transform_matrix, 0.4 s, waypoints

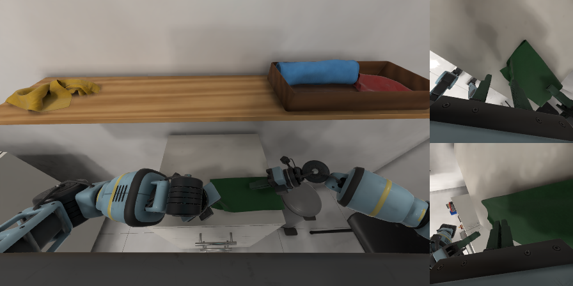R 427 -148 798, 5 81 -59, 0 -59 -81, 3. L 348 25 826, 24 -17 -96, 48 -83 27, 42. Base. Head 0 49. Camera 186 0 1323, 66 0 -75, 0 -100 0
right matrix: 0.999 0.003 0.048 0.427 -0.037 -0.587 0.809 -0.148 0.031 -0.809 -0.587 0.798; gripper: 0.003
left matrix: 0.844 0.480 0.237 0.348 0.523 -0.835 -0.172 0.025 0.116 0.269 -0.956 0.826; gripper: 0.042
base: 0.000 0.000 0.000
head: 0.002 0.851

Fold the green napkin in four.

right matrix: 0.999 0.001 0.045 0.428 -0.035 -0.609 0.792 -0.127 0.028 -0.793 -0.608 0.783; gripper: 0.000
left matrix: 0.754 0.650 0.091 0.351 0.645 -0.708 -0.287 0.007 -0.122 0.275 -0.954 0.835; gripper: 0.038
head: 0.002 0.849
